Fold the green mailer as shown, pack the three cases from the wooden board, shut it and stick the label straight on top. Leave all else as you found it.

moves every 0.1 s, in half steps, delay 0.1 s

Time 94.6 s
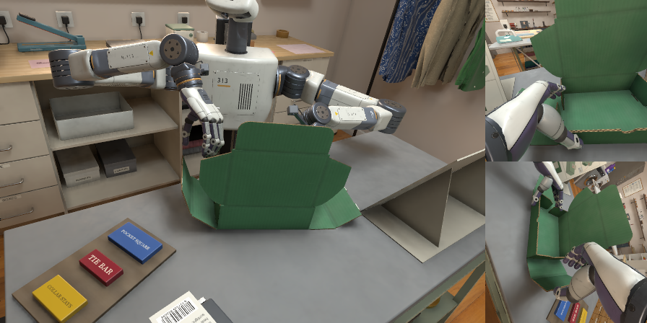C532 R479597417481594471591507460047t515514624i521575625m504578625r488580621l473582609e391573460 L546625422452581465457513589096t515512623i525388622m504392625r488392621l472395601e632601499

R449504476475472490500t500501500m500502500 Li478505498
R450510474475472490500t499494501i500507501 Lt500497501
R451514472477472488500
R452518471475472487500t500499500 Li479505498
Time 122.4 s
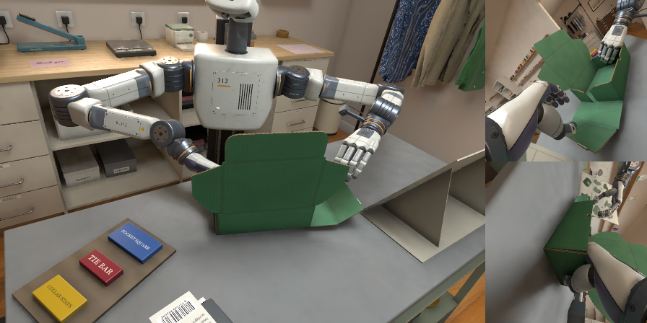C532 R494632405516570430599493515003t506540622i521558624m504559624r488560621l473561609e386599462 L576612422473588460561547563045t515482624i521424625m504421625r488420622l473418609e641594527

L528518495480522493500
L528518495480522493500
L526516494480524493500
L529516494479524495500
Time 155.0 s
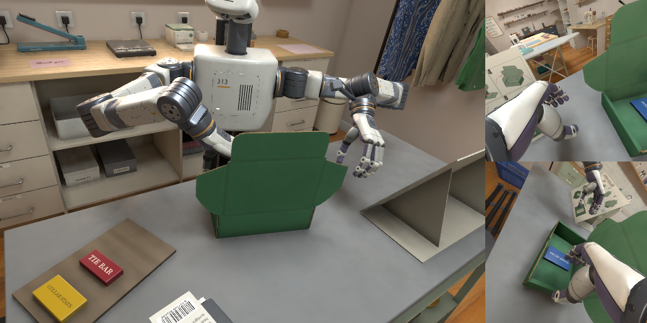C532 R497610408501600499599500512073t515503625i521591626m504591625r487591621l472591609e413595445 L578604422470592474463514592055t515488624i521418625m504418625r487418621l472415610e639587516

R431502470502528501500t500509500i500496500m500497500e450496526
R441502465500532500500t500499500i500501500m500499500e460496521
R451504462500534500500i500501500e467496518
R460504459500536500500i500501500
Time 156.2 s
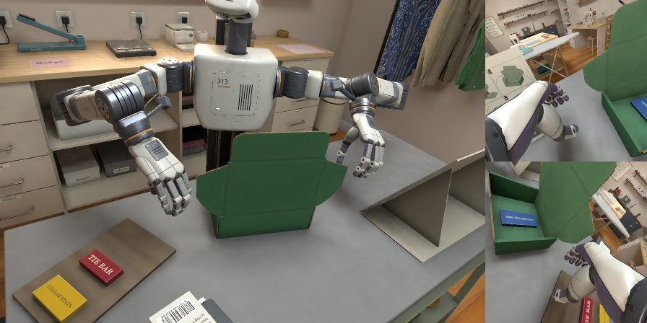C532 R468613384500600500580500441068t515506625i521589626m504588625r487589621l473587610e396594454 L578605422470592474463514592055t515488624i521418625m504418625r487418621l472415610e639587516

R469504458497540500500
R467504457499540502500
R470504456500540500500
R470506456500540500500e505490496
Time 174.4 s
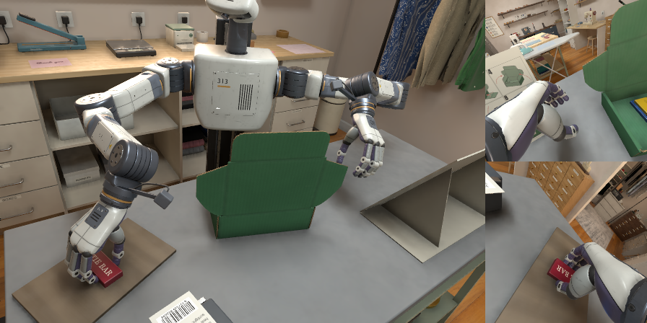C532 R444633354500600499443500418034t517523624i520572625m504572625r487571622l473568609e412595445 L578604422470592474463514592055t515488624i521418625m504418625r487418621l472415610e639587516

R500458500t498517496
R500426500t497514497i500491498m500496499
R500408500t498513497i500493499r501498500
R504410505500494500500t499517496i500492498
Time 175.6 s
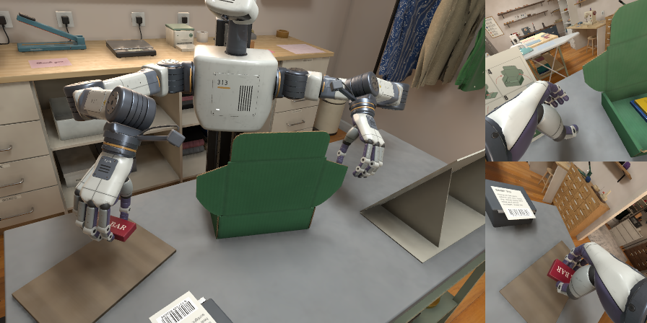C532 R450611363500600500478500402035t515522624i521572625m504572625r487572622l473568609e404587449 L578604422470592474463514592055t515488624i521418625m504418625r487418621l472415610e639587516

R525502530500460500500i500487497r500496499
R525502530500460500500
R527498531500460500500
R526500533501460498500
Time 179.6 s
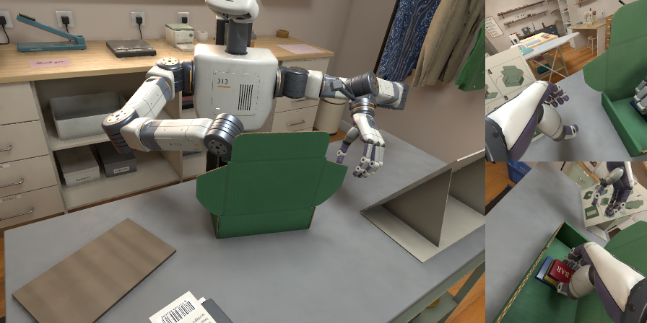C532 R521628411500600500597500524035t515522624i521572625m504572625r487572622l473568609e431603440 L578604422470592474463514592055t515488624i521418625m504418625r487418621l472415610e639587516

Rt500496500i500505500m500505500r500505500l500505500
Rt500491500i500510500m500510500r500508500l501512500
Ri500509500r500509500l500511500
Rt500495500i500505500m500505500r500506500l500508500
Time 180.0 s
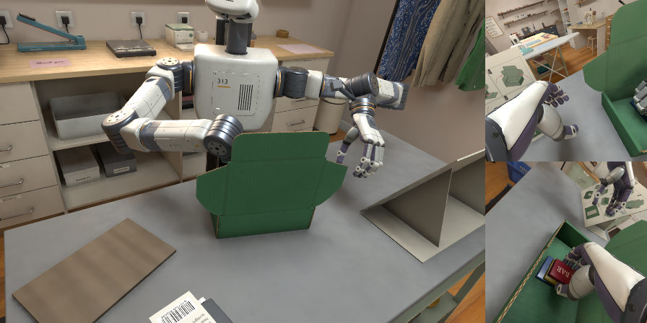C532 R521629411500600499597500524049t515515624i521579625m504579625r487578622l473577609e431603440 L578605422470592474463514592055t515488624i521418625m504418625r487418621l472415610e639587516

Rl499505500
hold
hold
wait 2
R500470500
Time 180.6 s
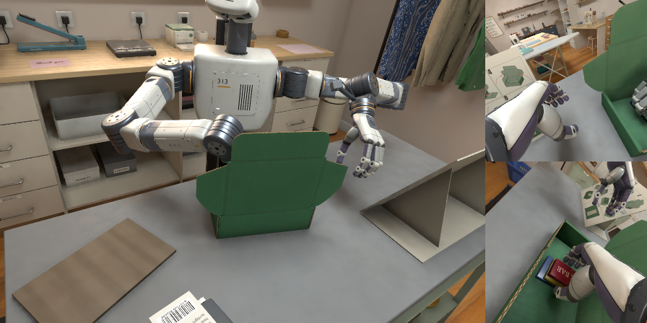C532 R521628411500600499597500524055t515512624i521582625m504582625r487582622l473584609e431603440 L578604422470592474463514592055t515488624i521418625m504418625r487418621l472415610e639587516

R498440499t500506500i500495500m500495500r500495500l500496500e503462495
R492416497501502498500
R481418496503504500500i500495500m500495500r500495500l500496500
R460438491507514497500t500504500i500495500m500495500r500495500l500496500
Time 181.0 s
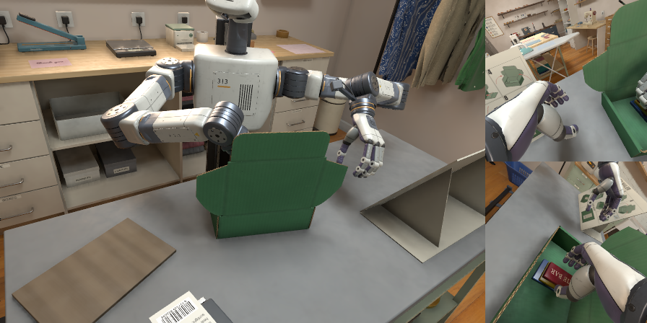C532 R520617411501600500597499523046t515517624i521578625m504577625r487578622l473580609e431596440 L578604422470592474463514592055t515488624i521418625m504418625r487418621l472415610e639587516

R437462485512524497500t500504500i500495500m500495500r500495500l500496500
R422482481515532496500l500496500
R416486479515536496500t500503500m500499500l500497500
R417490482515536496500t501512498i499494499m500497499e423502526
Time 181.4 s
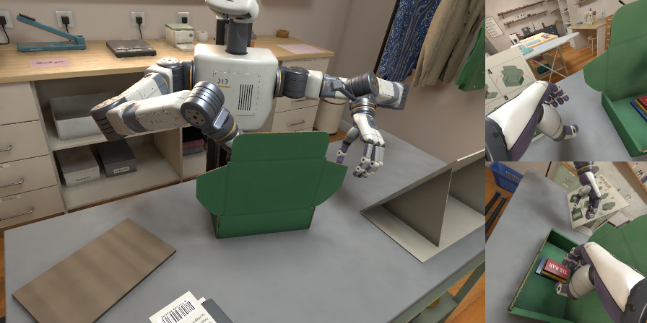C532 R508609408504600507600496506037t515520624i521572625m504572625r487573622l473576609e420595442 L578604422470592474463514592055t515488624i521418625m504418625r487418621l472415610e639587516

R417490482516536494500t500503500i500498500m500499500
R418490481515534493500t500509498i500495499m500497499
R421490480516536494500t499494501i500503501m500501501 L494500501t500493500i500506500m500506500r500506500l500504500
R426492479515536496500 L470506503501504498500t500487500i500512500m500512500r500512500l500510500
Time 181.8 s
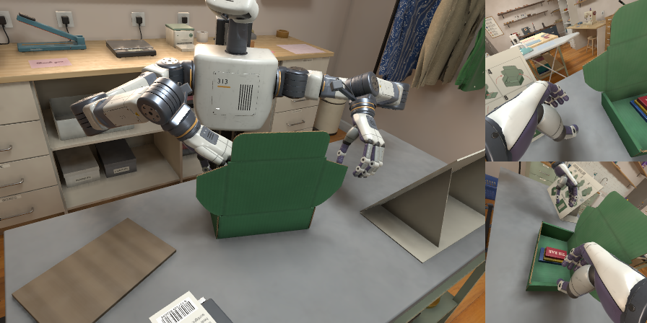C532 R491607404511598516598493481026t515528623i521568625m504570625r487573622l473574609e406596448 L578604422470592474463514592055t515488624i521418625m504418625r487418621l472415610e639587516

R435494478513536495500 L444512506502506497500i500512500m500512500r500512500l500510499
R445496478512536494500 L424516510505508496500t500489500i500511500m500511500r500511500l500510499
R455498477512536494500 L421516510505508496500t500497500i500502500m500501500r500505500l500507500
R465498477512536494500 L421514510505508496500t501486497i500508498m500503499r500503500l500506500e479488443
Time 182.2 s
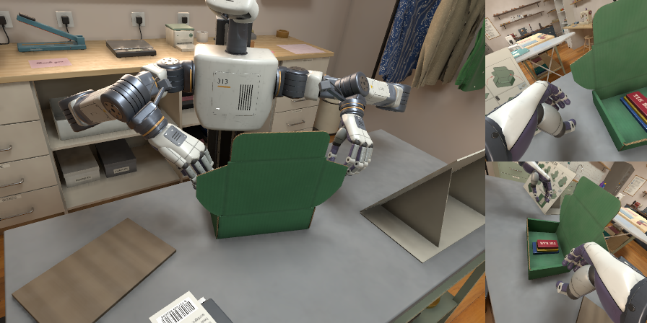C532 R480606401518596521591492459035t515522624i521572626m504572626r487573622l473574609e399597452 L569606423470592476466513593030t515476624i521431625m504431625r487431621l472427609e637587510

R472500477509538494500 L424514510504508498500t500500499i500502500m500501500
R479502478509538494500 L424514510502508497500t501488497i500508498m500506499
R485504477509538494500e480496515 L421516510503510495500t499504502i500499501m500502501
R489504475509538494500e483496513 L421514510505510496500t501493499i500503499m500501499
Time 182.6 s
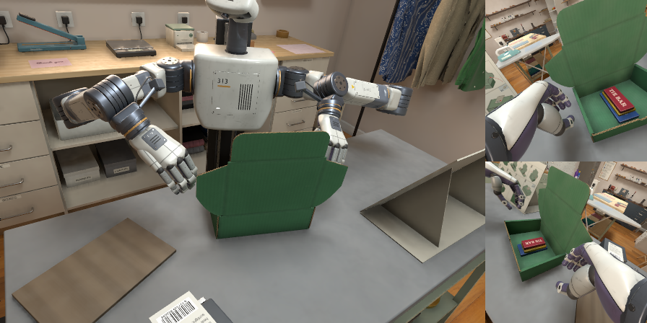C532 R475606397528594522577492437035t515522624i521572626m504572626r487573622l473574609e393597456 L554609425471594480471511595019t515469623i521436625m504434625r487434621l472432609e632586498

R489504475507536493500e483496513 L423514509505508496500t499506502i500496501m500499501
R491502474507538493500 L424514510504508498500i500498501
R495502472507538493500 L421516510504508498500
R504500466506538495500 L424514510504508498500
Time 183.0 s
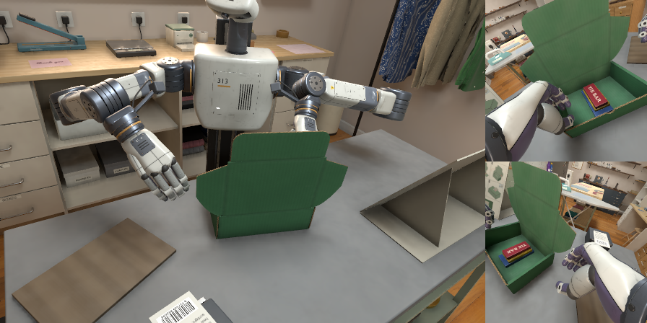C532 R473606391537591519558494419035t515522624i521572626m504572626r487573622l473574609e390596458 L538612427473595485477509597019t515469624i521436625m504434625r487434621l472432609e624584485

R511500461505538496500 L430514509502508497500e450490447
R517500456504538498500 L454508506502506497500
R519498457502536497500 L480504503
R514498473501524498500
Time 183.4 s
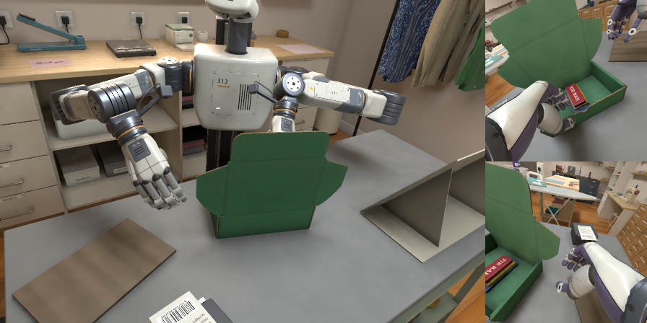C532 R475606382545589511532496405035t515522624i521572626m504572626r487573622l473574609e393595456 L525615429474596489483507598022t515471624i521435626m504434626r487434621l472432609e615583475

R507498490
R501500498500502500500
hold
hold
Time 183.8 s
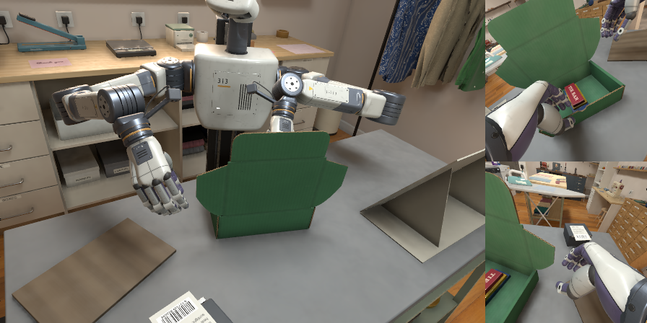C532 R477606380546588508524496403035t515522624i521572626m504572626r487573622l473574609e394595455 L525615429474596489483507598022t515471624i521435626m504434626r487434621l472432609e615583475

R503506502 L502502497
R508510503 L502506494
R510512503 L501518496
R516510502 L500532497
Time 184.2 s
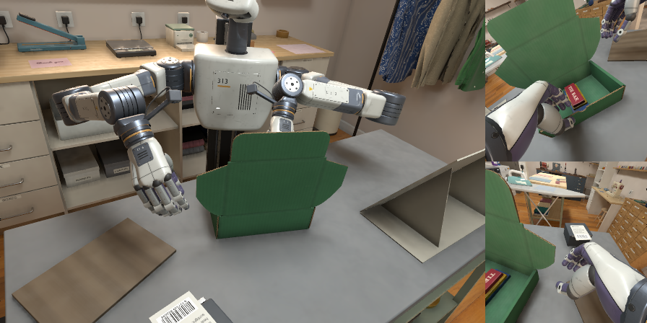C532 R477607380546588508524496403035t515522624i521572626m504572626r487573622l473574609e394595455 L525616429474596489483507598022t515471624i521435626m504434626r487434621l472432609e615584475

R524508505 L500544500
R531506508 L500546500t500495500i500506500m500506500r500504500l501505500
R537502510500502500500 L500532500
R537500510 Li500506500m500506500r500504500l500505500
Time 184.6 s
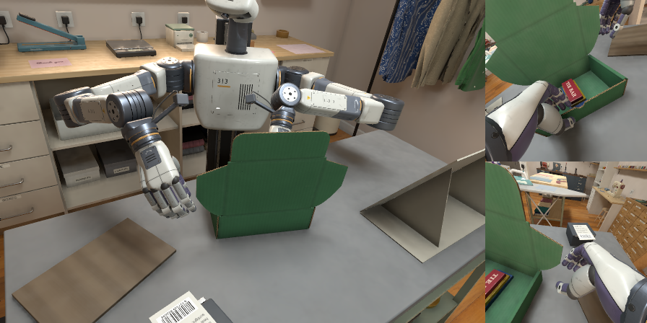C532 R482609381546588508524496403035t515522624i521572626m504572626r487573622l473574609e396596454 L525624429474596489483507598017t515470624i521437626m504437626r487435621l472435609e615589475

R525500506 Lt500496500i500507499m500506499r500504500l500504500
R512500504 Lt500496500i500506500m500506500r500504500l500504500
Lt500496500i500506500m500506500r500505500l500505500
Lt500496500i500505500m500505500r500505500l500505500
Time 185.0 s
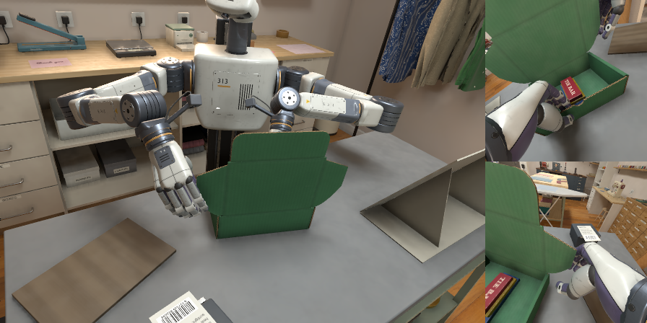C532 R487609382546588508523496403035t515522624i521572626m504572626r487573622l473574609e398596452 L525625429474596489483507598006t515465624i521444625m504444625r487440621l472440609e615589475

Lt500499499i500502499m500501499r500508500l500508500
Lt501489496i500506497m500502498r500509500l500507500
Lt503476490i499512494m501505497
Lt505465482i498519491m501508496
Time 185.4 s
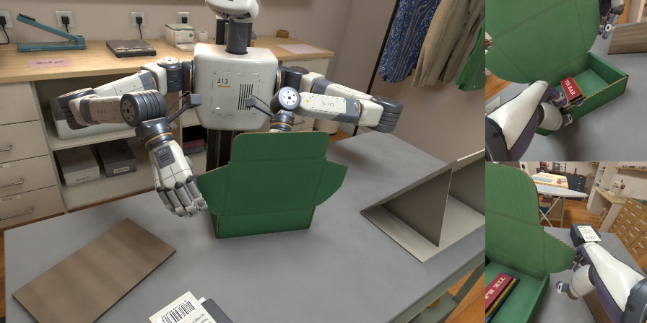C532 R487609382546588508523496403035t515522624i521572626m504572626r487573622l473574609e398596452 L525625428474596489483507598000t515462624i521448625m504448624r487449622l472448609e615589475

Lm501508496r502506497
L500502500i498520490m500509495r502507497l500501500
L500510500
R499500509 L500516500r501506497
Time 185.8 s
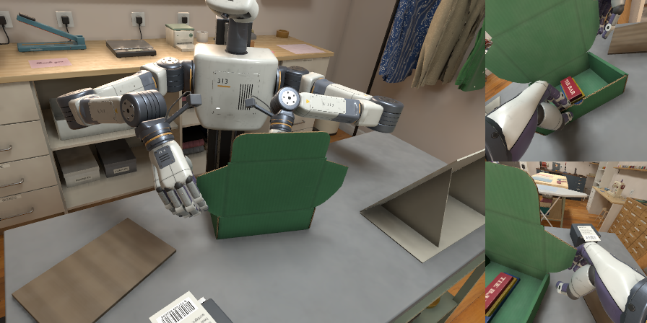C532 R487609382546588508523496403035t515522624i521572626m504572626r487573622l473574609e398596452 L525625428474596489483507598000t515460623i521448625m504449624r488450622l472450609e615589475

R495502524498502499500e482494512 L502522501m501508496
R492504536498504499500 L502524501
R491504540498506499500 L502524501503500500500
R494506540497508500500 Lt504467482r501505498l501502499
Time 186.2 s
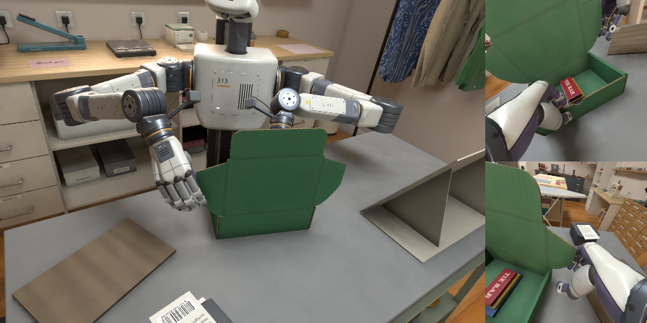C532 R485609389547588505521495402036t515522624i521574626m504572626r487573622l473574609e393595456 L525625428474596487483509598000t516460623i521448625m504449624r488450622l472450609e615590475

R498504540496510499500i500497499
R504502540493514500500i500495499
R511500540492514501500i500493499
R520498534490516503500i500492499
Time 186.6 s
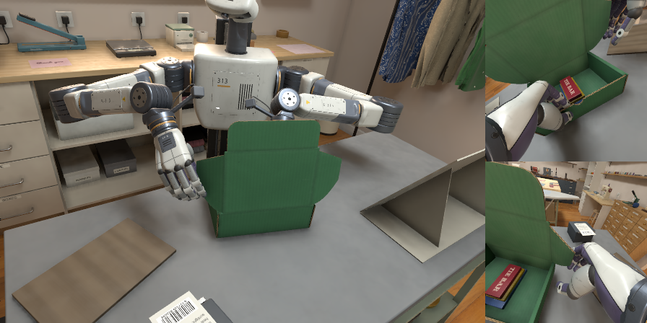C532 R485609395547588498513490401037t515521624i521577626m504572626r487573622l473574609e390596459 L525625429473596487484509598000t516460623i521448625m504449624r488450622l472451609e616590475

R528496530489516502500i500491499
R536494521490516500500
R541494515490514500500i500492498
R546494508490514500500
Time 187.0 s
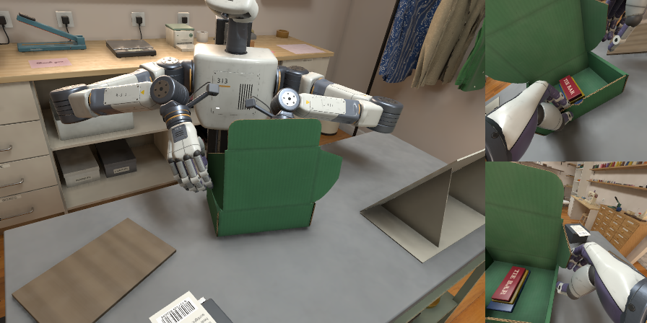C532 R490608401546588486502483401035t515521624i521572626m504572626r487573622l473574609e391595458 L525625429473596487484509598000t516460623i521448625m504449624r488450622l472451609e616590475

R548498502489516502500
R547500497490518503500e549492466
R546504491492518504500i500498500
R542506486493518503500i501500501
